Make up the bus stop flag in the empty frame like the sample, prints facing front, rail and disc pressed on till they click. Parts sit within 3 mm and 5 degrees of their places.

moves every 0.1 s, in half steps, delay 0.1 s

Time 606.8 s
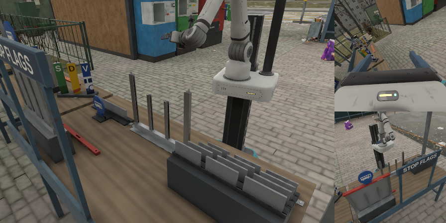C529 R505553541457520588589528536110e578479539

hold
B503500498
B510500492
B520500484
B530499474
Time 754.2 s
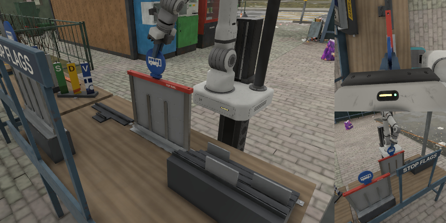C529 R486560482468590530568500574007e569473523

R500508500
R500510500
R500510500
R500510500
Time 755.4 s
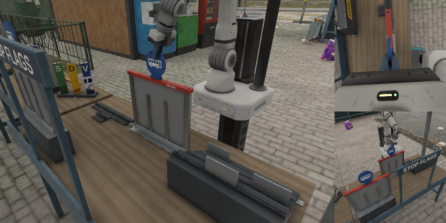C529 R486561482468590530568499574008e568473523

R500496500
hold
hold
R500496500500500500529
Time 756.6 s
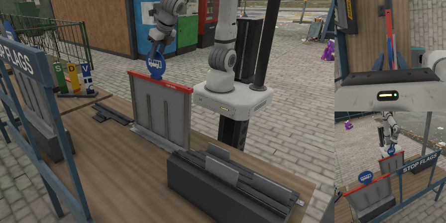C529 R486559482469590529568500574042e569473524

R512432507
R521414512
R541418522
R555432530
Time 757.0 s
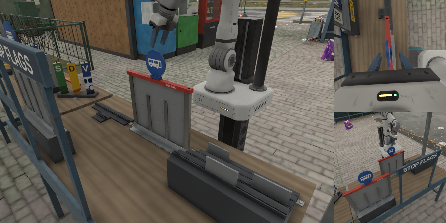C529 R489545484468590529568500574050e574473528

R553456529
R539476522
R519492512
hold
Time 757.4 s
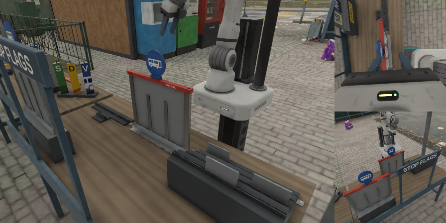C529 R499537489468590529567500574050e583475538

hold
R500500500
hold
hold
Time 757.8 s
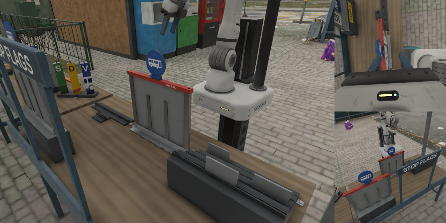C529 R499537489469590529568500574050e583475538

hold
hold
hold
hold
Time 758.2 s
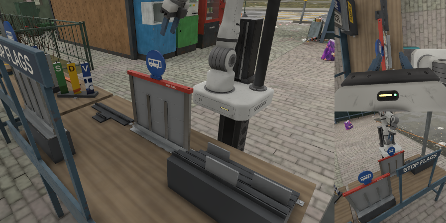C529 R499537489469590529568500574050e583475538

done
